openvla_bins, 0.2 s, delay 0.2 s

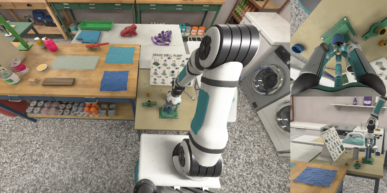R 197 66 902, -2 55 83, 5 -83 56, 13, tips 0 -14 147, 12 -4 146, 8 11 147, -9 13 147, -17 -5 147. Base. Camera 938, 0 -54 -84

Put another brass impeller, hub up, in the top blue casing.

128 128 128 128 129 129 0 128 127 129 129 128 128 129 129 129 127 129 129 127 128 129 128 128 128
